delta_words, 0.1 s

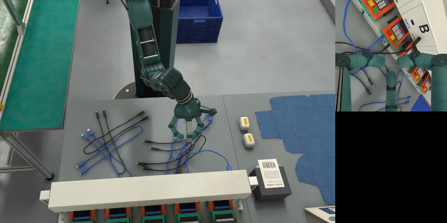R 107 882 423, 4 77 -64, -85 -31 -42, 24, tips 0 -20 136, 17 10 136, -18 10 136. Base. Camera 1086, 4 85 52, 100 -4 0

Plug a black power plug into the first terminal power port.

R left 3 up 6 away 9 cw 9 tipright 1 close 2t500501500i498499499m503499499 B500500500
